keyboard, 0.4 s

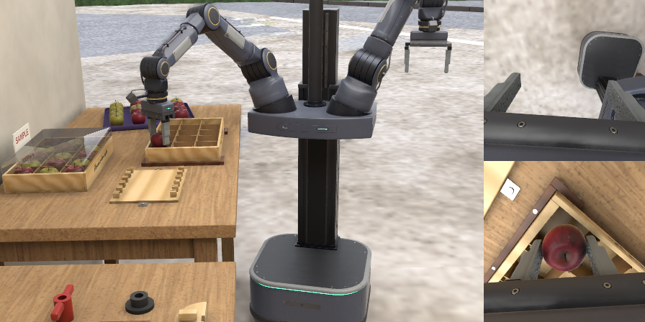R -270 507 1806, 0 100 0, -70 0 71, 54. L 583 327 1921, 0 100 0, -96 0 27, 110. Base. Camera 578, -1 31 95, 100 3 0

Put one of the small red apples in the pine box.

R> d1 f10 x7
